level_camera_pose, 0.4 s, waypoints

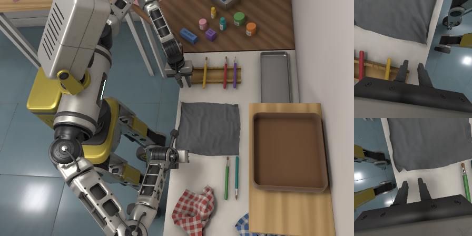R -189 1168 438, 17 93 32, 98 -14 -11, 26. L -168 1163 773, 12 98 -18, -98 14 11, 26. Base. Camera 1222, -15 88 46, 98 17 0
R453792360517593532598486489026 L458791443512598482402514511026 B500500500

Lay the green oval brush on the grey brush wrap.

R474791348513598517599488489026 L470788454506599490401507510029
